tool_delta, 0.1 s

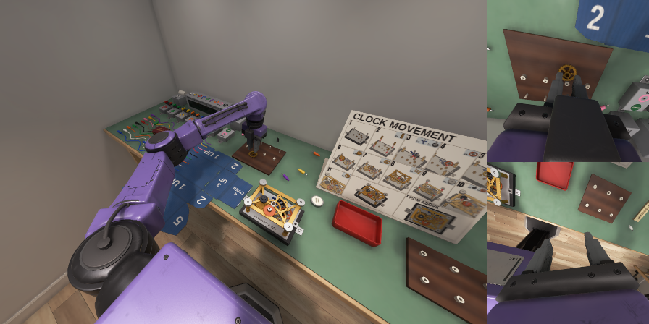R 379 222 60, 0 100 0, 100 0 -8, 62. L 45 486 551, 0 100 0, -81 0 59, 22. Base. Head 32 46. Camera 537, 0 72 69, 100 0 0

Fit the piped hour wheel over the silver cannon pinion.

R500500500 L499499507 B500500500
